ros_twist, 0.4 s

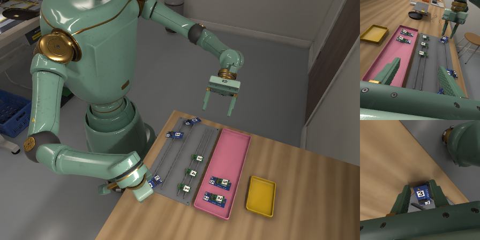R 523 -411 24, -8 22 -97, -88 44 18, 41. L 633 -68 118, 11 -88 -46, -99 -12 -1, 81. Camera 785 -662 732, -30 60 -74, 89 45 0

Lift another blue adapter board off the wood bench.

right_twist: {linear: {x: 0.001, y: 0.001, z: -0.003}, angular: {x: 0.00, y: 0.00, z: 0.00}}
right_gripper: {position: 0.017}
left_twist: {linear: {x: 0.000, y: 0.000, z: 0.000}, angular: {x: 0.00, y: 0.00, z: 0.00}}
left_gripper: {position: 0.081}
